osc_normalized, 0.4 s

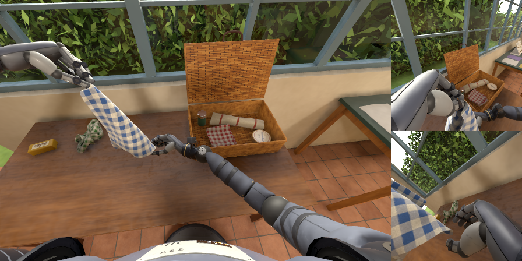R 468 185 203, -29 94 -18, 96 29 0, 36, tips 15 21 124, 21 72 126, 4 72 126, -12 73 122, -28 75 109. L 450 272 548, -8 -65 -75, -93 31 -17, 0, tips 15 -39 125, 22 -51 126, 4 -51 126, -12 -47 122, -28 -49 110. Base. Head 0 52. Camera 125 1 764, 62 0 -79, 0 -100 0

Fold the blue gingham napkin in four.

[-0.029, 0.125, -0.037, 0.001, -0.002, -0.052, 0.26, 0.000, 0.000, 0.000, 0.000, 0.000, 0.000, 0.000, 0.000, 0.000, 0.000, 0.000, 0.000, 0.000, 0.000, 0.000, 0.000, 0.000, 0.000, 0.000, 0.000, 0.000, 1.00, 0.000, 0.000, 0.000, 0.000, 0.000, 0.000, 0.000, 0.000, 0.000, 0.000, 0.000, 0.000, 0.000, 0.000, 0.000, 0.000, 0.000, 0.000, 0.000, 0.000]
